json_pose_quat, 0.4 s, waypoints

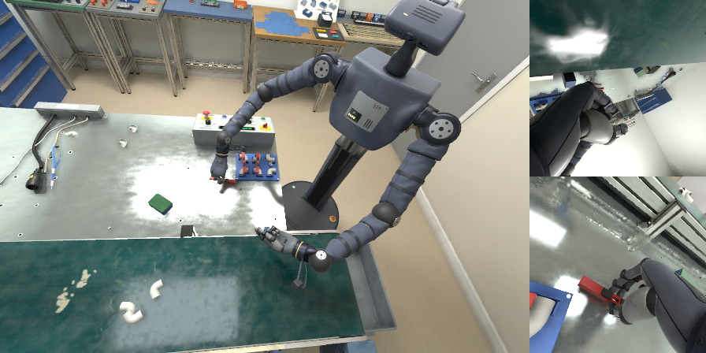R 504 -372 27, -1 1 -100, 82 57 0, 12, tips 15 32 125, 24 59 126, 6 60 125, -10 40 65, -22 39 59. L 649 -6 265, 22 -91 35, -1 36 93, 0, tips 15 -36 125, 16 -58 126, 7 -44 74, -10 -40 66, -21 -40 59. Base. Camera 899 121 1011, -48 -30 -83, -67 73 13
{"right": {"position": [0.504, -0.372, 0.027], "rotation": [0.005, -0.466, -0.885, -0.002], "gripper": 0.012, "thumb": [0.015, 0.032, 0.125], "index": [0.024, 0.059, 0.126], "middle": [0.006, 0.060, 0.125], "ring": [-0.010, 0.040, 0.065], "little": [-0.022, 0.039, 0.059]}, "left": {"position": [0.649, -0.006, 0.265], "rotation": [0.818, 0.564, 0.090, 0.066], "gripper": 0.000, "thumb": [0.015, -0.036, 0.125], "index": [0.016, -0.058, 0.126], "middle": [0.007, -0.044, 0.074], "ring": [-0.010, -0.040, 0.066], "little": [-0.021, -0.040, 0.059]}, "base": [0.000, 0.000, 0.000]}

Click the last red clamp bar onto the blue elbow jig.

{"right": {"position": [0.450, -0.411, 0.097], "rotation": [0.006, -0.297, -0.949, -0.105], "gripper": 0.000, "thumb": [0.017, 0.054, 0.117], "index": [0.022, 0.048, 0.122], "middle": [0.005, 0.049, 0.121], "ring": [-0.010, 0.040, 0.061], "little": [-0.020, 0.040, 0.055]}, "left": {"position": [0.648, -0.006, 0.266]}}
